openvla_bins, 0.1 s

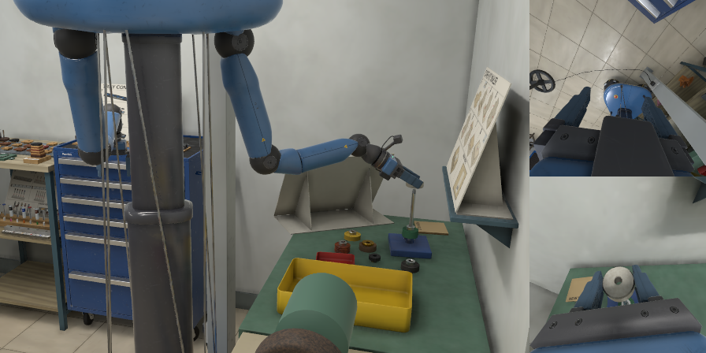R 494 14 1806, 85 52 6, -10 27 -96, 51. L -563 -14 2076, -2 96 28, 99 -2 13, 94. Base. Camera 1568, 2 -96 -28

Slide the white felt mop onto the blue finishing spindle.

128 132 129 128 128 128 130 128 128 128 128 128 128 255 128 128 128
